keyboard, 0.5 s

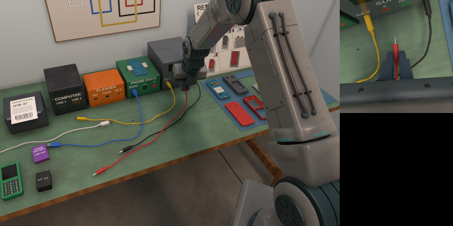R 91 644 833, -6 95 31, 98 -1 21, 9. Base. Camera 718, 4 68 73, 100 -5 0

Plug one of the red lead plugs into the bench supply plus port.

> a10 f26 w35 q10 x9
